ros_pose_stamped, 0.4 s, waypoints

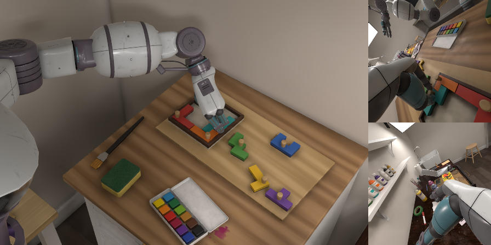R 503 -559 281, 85 -11 -52, -23 -96 -17, 119, tips 21 -14 152, 30 130 154, 6 130 155. L 739 130 51, 26 -21 -94, 53 85 -4, 4, tips 21 -41 153, 24 -73 155, 9 -56 78. Base. Camera -23 -399 1082, 51 44 -74, 65 -76 -1
right_pose: {position: {x: 0.5032, y: -0.5589, z: 0.2813}, orientation: {x: -0.859, y: 0.143, z: -0.491, w: 0.018}}
right_gripper: {position: 0.1190}
right_thumb: {thumb_x: 0.0213, thumb_y: -0.0136, thumb_z: 0.1519}
right_index: {index_x: 0.0299, index_y: 0.1296, index_z: 0.1536}
right_middle: {middle_x: 0.0057, middle_y: 0.1302, middle_z: 0.1545}
left_pose: {position: {x: 0.7387, y: 0.1298, z: 0.0509}, orientation: {x: 0.271, y: 0.948, z: -0.065, w: 0.154}}
left_gripper: {position: 0.0038}
left_thumb: {thumb_x: 0.0213, thumb_y: -0.0406, thumb_z: 0.1529}
left_index: {index_x: 0.0240, index_y: -0.0733, index_z: 0.1550}
left_middle: {middle_x: 0.0087, middle_y: -0.0563, middle_z: 0.0781}
base: {forward: 0.0000, left: 0.0000, turn_left: 0.000}

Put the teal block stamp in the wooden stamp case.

right_pose: {position: {x: 0.5033, y: -0.5590, z: 0.2817}, orientation: {x: -0.859, y: 0.143, z: -0.491, w: 0.018}}
left_pose: {position: {x: 0.7389, y: 0.1296, z: 0.0509}, orientation: {x: 0.271, y: 0.948, z: -0.065, w: 0.155}}
left_gripper: {position: 0.0138}
left_thumb: {thumb_x: 0.0213, thumb_y: -0.0329, thumb_z: 0.1529}
left_index: {index_x: 0.0230, index_y: -0.0811, index_z: 0.1550}
left_middle: {middle_x: 0.0087, middle_y: -0.0563, middle_z: 0.0801}
